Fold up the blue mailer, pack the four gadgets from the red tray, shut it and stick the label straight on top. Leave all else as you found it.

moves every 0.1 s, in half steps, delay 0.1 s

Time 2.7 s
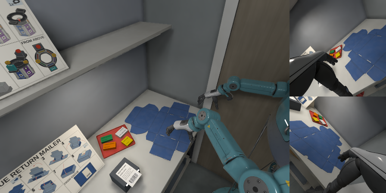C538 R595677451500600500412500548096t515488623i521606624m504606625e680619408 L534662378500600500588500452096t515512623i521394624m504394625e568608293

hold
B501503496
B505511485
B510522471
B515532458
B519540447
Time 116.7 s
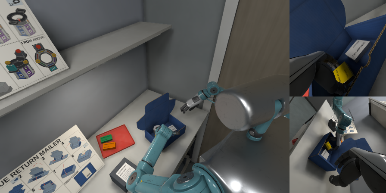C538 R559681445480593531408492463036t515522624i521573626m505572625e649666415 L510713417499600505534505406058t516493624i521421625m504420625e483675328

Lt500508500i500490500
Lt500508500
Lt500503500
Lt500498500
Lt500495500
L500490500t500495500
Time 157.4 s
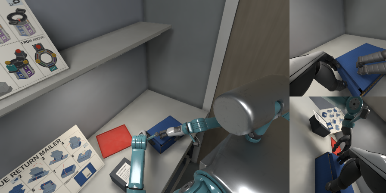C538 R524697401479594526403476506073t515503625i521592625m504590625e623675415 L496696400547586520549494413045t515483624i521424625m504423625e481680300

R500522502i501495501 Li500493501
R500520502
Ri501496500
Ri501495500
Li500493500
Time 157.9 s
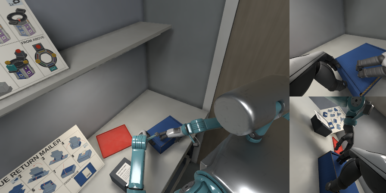C538 R524699401478595524403476507073t515503625i520591625m504590625e624676414 L496696400547586520549494413045t515483624i521424626m504423625e481680300

hold
R502510502t500502500i501494500m500497500 L502512498t500497500i500500501m500503500
R504494501t500507500i501490500m500492500 L495496493t500495500i500504500m500505500
R508474503t500511500i501487500m500488500 L482478483t500495500
R522452517t500511500i500487500m500488500 L464462468500502500500t500495500i500507499m500505500
R539442534500498498500t500510500i500488500m500488500 L454460455504504501500t500496500i500505500m500505500
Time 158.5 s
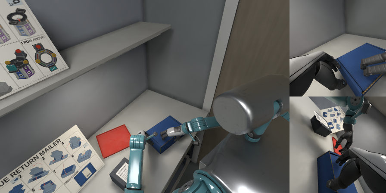C538 R526694402480595524403478507052t515512625i521579625m504580625e624674416 L492692396547586519548492413036t515479624i521427625m504428625e478678298

R547446550499494496500t500510500i500488500m500488500 L465478454516508500500t500496500i500505500m500505500
R544456557497488493500t500509500i500494500m500495500 L482498459528512502500i500501500m500501500
R533470560495478491500t500509500i500496500m500495500 L496510461534514503500t501489498i500506499m500503499
R525482560494472489500t500502499i500498499m500498499 L502514460536514505500t500498500i500501500m500501500
R521490562492468487500t501510497i500491498m500493498 L505516456535512507500t500493498i500506499m500503499
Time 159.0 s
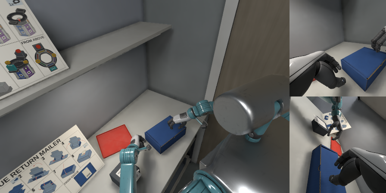C538 R536684416483597518402484493029t515524625i521569625m504569625e636659426 L488691385548581534539515409022t516470624i521434625m504433625e479677277

R521494564490466486500t500501500i500501500m500499500 L509516453535508509500t499504501i500499501m500500501
R523494564490466488500t500508499i500497500m500498500 L514514446535504511500
R523496562491468491500t499497501i500503501m500502501 L517514440537502512500
R521498560493468491500t500502500i500498500m500499500 L520512438534500513500
R522500558493470491500t500497501i500502501m500501501 L520510438530496515500
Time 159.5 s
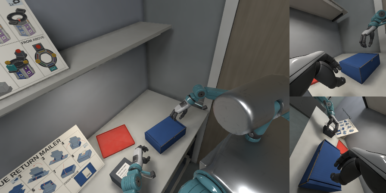C538 R543683433489599507407492465023t515528624i521566625m504566625e638650430 L491694371541571557532548418026t515473625i521433626m504433626e486671253

R520502554493472491500 L519508440526490516500
R519502549495474491500m500501500 L515510444520486515500
R517502547497474491500t500499500 L514508446520486515500e661552456
R517502547497476493500 L515506440520482517500
R517502545497478493500 L514506433519476519500
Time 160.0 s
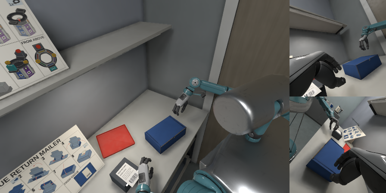C538 R548683446496600500418496443026t515527624i521567626m504567625e631647432 L495695356524562575533567434026t515474625i521433626m504433626e515674238

R512502530497486495500 L508508432517472519500e691510507
R504502511498494498500 L503506438513470518500e653490515
L494506446510468516500e619482518
L487506455506464513500e602486532
L475508466505464509500e583494541
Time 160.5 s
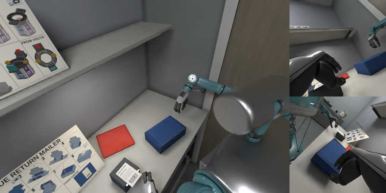C538 R550683450498600498422497438026t515526624i521567626m504567625e627646433 L493696341491554584538579453026t515474625i521433626m504433626e555673243

L465506476503464507500e555498535
L458506485499464504500e531502525
L457508491498468502500e515508522
L470504495498480500500
hold
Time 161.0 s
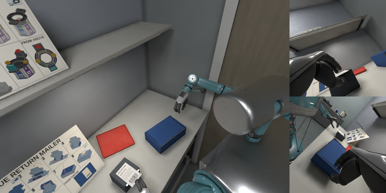C538 R550683450498600498422497438026t515526624i521567626m504567625e627646433 L483698336467553578547581465026t515474625i521433626m504433626e563673249

R500500500 L498500500
hold
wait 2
L492502511e483508495
L483504520e467516493
L478504523e464520497
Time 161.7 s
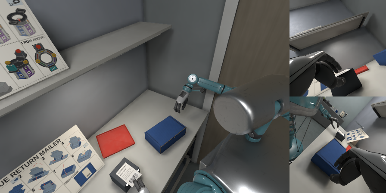C538 R550683450498600498422497438026t515526624i521567626m504567625e627646433 L481698338466554577548581465026t515474625i521433626m504433626e562674249

L477502521e471520506
L479500517e474518508
L482502513e477514505
L489502508
hold
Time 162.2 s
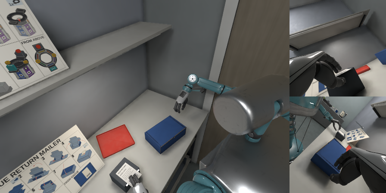C538 R549683450498600498422497438026t515526624i521567626m504567625e627646433 L476698343466554577548581465026t515474625i521433626m504433626e554679250

hold
hold
Lt500494500i500507500m500506500
hold
Lt500494500i500507500m500506500
Lt500494500i500507500m500506500
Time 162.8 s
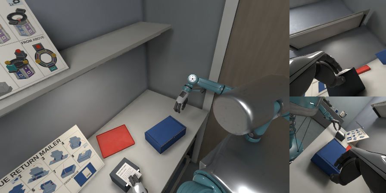C538 R550683450498600498422497438026t515526624i521567626m504567625e627646433 L476698343466554577548581465015t515468625i521440626m504438626e554679250

Lt500495500i500507500m500506500
Lt500495499i500507499m500501499
Lt500495500i500506499
Lt500494500
Lt500496499i499504499m500504499
